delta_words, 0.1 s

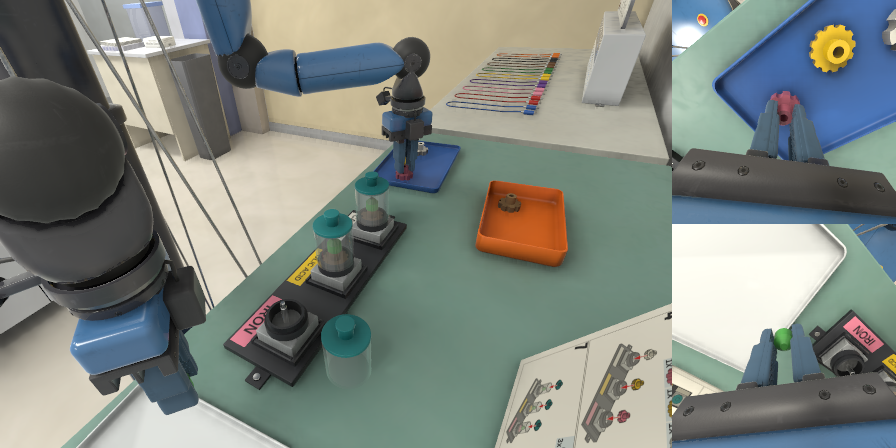R -162 292 179, 0 100 0, -32 0 95, 20. L 132 370 739, 0 100 0, 95 0 30, 16. Base. Camera 403, -4 58 82, 100 7 0

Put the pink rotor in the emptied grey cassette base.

R right 0 close 20 L up 6 tipaway 0 close 16 B500500500
